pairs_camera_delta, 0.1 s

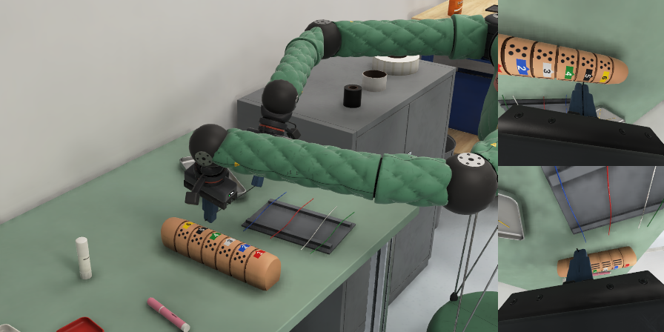R 21 37 1697, -26 96 6, 82 25 -52, 0. L -86 110 1561, -4 72 69, -80 -44 41, 0. Camera 923, -1 -89 -46

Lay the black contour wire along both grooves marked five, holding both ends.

R: position x=-36 y=+13 z=-24 rotation rx=+0.1 ry=+0.4 rz=+0.8 grip=+1 | L: position x=-37 y=+13 z=-24 rotation rx=-0.4 ry=+0.0 rz=+0.5 grip=-1
